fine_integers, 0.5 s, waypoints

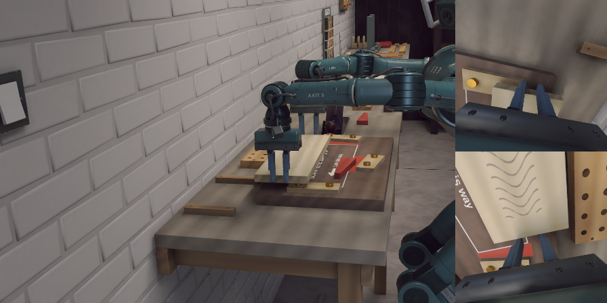R 502 24 74, 0 -3 -100, 100 0 0, 32. L 502 463 72, 0 2 -100, 100 0 0, 22. Base. Camera 186 1796 523, 31 -91 -27, -95 -30 -6
50153,2367,7366,22131,22042,-312,3206,50227,46342,7241,-22108,-22071,-267,2228,0,0,0

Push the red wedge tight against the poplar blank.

49876,1818,7698,22283,22166,40,3181,50342,46790,7531,-22321,-22181,20,2238,-4,-3,0
